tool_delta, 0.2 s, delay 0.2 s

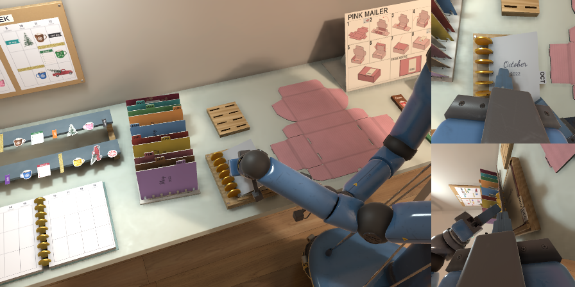R 202 970 683, -82 20 54, 31 95 11, 1. L 107 968 718, -9 82 56, 99 0 16, 0. Base. Camera 1035, 2 77 64, 100 -3 0

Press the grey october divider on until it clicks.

R500500500500500499512 L494500510500500500501 B500500500
